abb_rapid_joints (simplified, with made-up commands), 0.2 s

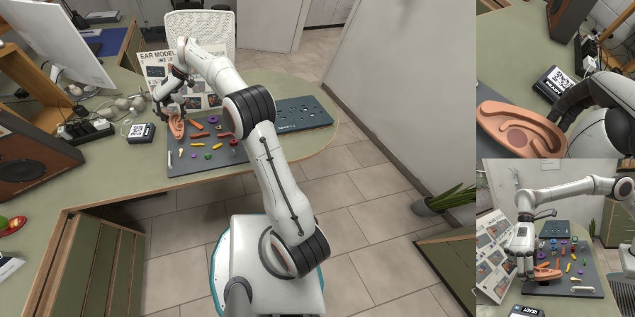R joints -29 44 55 12 88 -109, 607 461 82, 0 1 -100, -24 97 0, 52, tips 21 30 177, 34 105 178, 9 101 177, -14 58 82, -31 58 74. Torso joints 297. Camera 13 158 601, 56 0 -83, 0 -100 0
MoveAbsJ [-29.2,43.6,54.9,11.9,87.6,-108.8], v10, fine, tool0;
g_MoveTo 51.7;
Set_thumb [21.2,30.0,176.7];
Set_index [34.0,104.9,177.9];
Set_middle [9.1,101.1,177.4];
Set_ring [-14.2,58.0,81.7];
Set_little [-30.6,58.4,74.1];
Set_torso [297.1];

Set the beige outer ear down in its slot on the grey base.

MoveAbsJ [-25.5,41.5,58.3,11.5,89.5,-113.0], v300, fine, tool0;
g_MoveTo 37.0;
Set_thumb [23.5,60.4,168.8];
Set_index [32.5,89.7,174.9];
Set_middle [8.6,86.3,172.8];
Set_ring [-14.2,58.8,80.3];
Set_little [-30.2,58.6,73.2];
